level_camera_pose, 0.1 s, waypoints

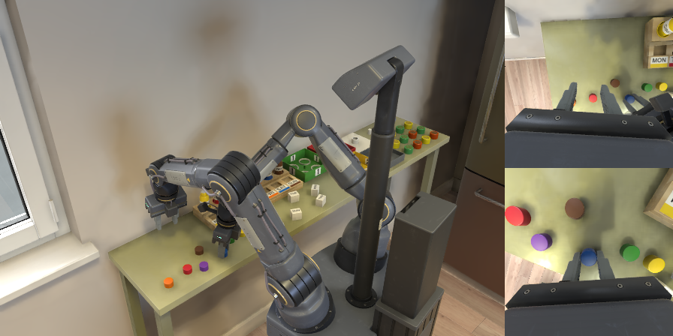R -116 1035 1165, -14 99 5, 33 0 94, 27. L -278 891 1133, -13 97 22, 85 0 53, 42. Camera 1053, -1 53 85, 100 2 0
R471759541486599505533500594027 L431723533487597522585500553042

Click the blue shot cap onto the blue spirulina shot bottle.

R471756542485599506533499594000 L433724531486597522585500553045
